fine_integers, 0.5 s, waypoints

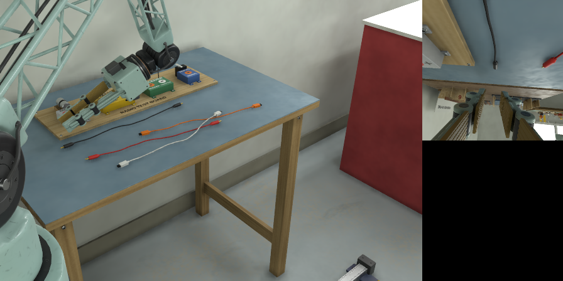R 429 562 84, -91 8 -41, -10 -99 4, 30. Camera -51 -632 783, 55 65 -53, 77 -64 0
42882,56157,8436,-26158,1633,16861,2981

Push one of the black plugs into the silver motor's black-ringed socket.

42779,56520,7449,-26667,-309,16824,2981
